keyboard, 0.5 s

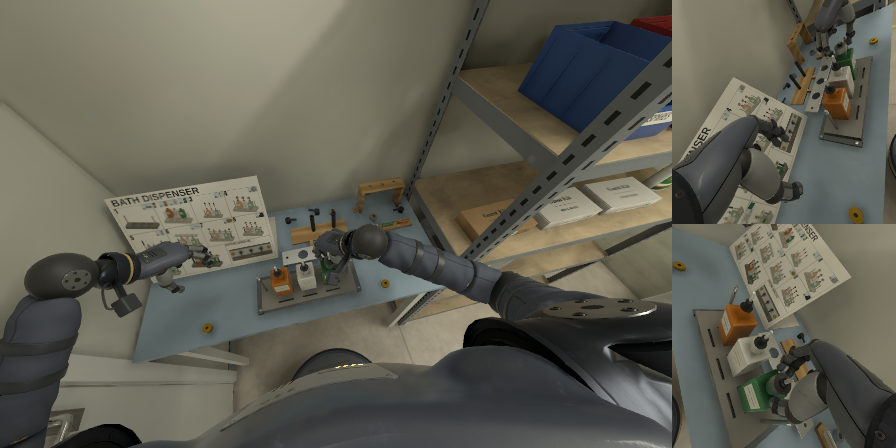R -19 593 288, 1 100 0, -78 1 62, 37, tips 14 21 124, 25 74 125, 5 72 125, -10 40 61, -21 39 56. L -351 523 215, 0 100 0, -52 0 -85, 62, tips 15 -8 125, 24 -85 125, 6 -85 125, -10 -40 66, -21 -39 60. Base. Camera 739, 0 82 58, 100 0 0

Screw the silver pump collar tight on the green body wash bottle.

R> a2 q56 index -1 0 0 middle 1 0 0 ring 0 0 3 little 0 0 2 L> x1
